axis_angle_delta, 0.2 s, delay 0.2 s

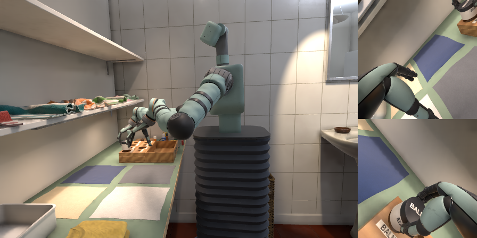R 600 -48 122, 0 0 -100, 98 21 0, 48, tips 13 9 105, 18 69 105, 4 69 106. L 398 232 183, 0 0 -100, -100 -10 0, 81, tips 13 10 103, 18 -89 104, 3 -90 105. Base. Camera 14 1196 438, 19 -97 -14, -98 -19 -4

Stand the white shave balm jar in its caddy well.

right position: 0.0 -0.2 -0.1; gripper: 3.3; thumb: 0.1 1.6 -0.2; index: 0.0 -0.9 -0.1; middle: 0.0 -0.7 -0.2
left position: 0.0 0.0 0.0; rotation: 0.97 0.26 -0.01 0.1
